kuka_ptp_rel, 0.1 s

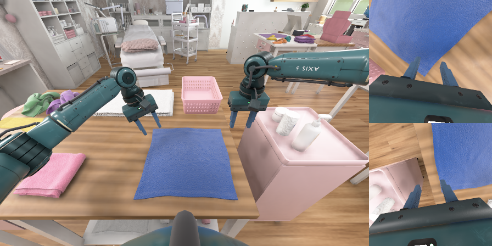R joints 111 36 -117 87 -72 78 -135, 518 -201 935, 0 0 -100, 1 100 0, 50. L joints 67 28 -55 78 78 -98 69, 538 129 897, -4 -28 -96, -44 87 -24, 51. Torso joints 341. Base. Head 0 40. Camera 114 0 1279, 77 0 -64, 0 -100 0

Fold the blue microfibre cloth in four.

R: PTP_REL {A1 -1.62, A2 -2.49, A3 0.38, A4 -3.52, A5 0.11, A6 -0.24, A7 -0.81}
L: PTP_REL {A1 1.31, A2 -1.97, A3 -1.42, A4 -3.28, A5 -1.45, A6 -0.07, A7 -4.13}
